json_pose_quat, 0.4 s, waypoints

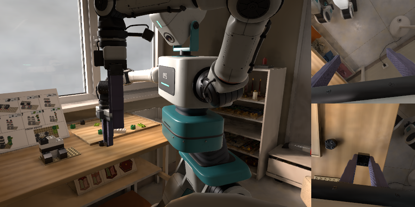R 362 -213 59, 0 0 -100, -46 89 0, 31. L 355 260 316, 0 0 -100, 0 100 0, 128. Base. Camera 393 811 467, -24 -95 -22, -97 25 0
{"right": {"position": [0.362, -0.213, 0.059], "rotation": [0.000, 0.236, -0.972, 0.000], "gripper": 0.031}, "left": {"position": [0.355, 0.260, 0.316], "rotation": [0.000, 0.000, 1.000, 0.000], "gripper": 0.128}, "base": [0.000, 0.000, 0.000]}

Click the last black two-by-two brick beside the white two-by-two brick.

{"right": {"position": [0.507, -0.226, 0.126], "rotation": [0.000, 0.244, -0.970, 0.000], "gripper": 0.000}}
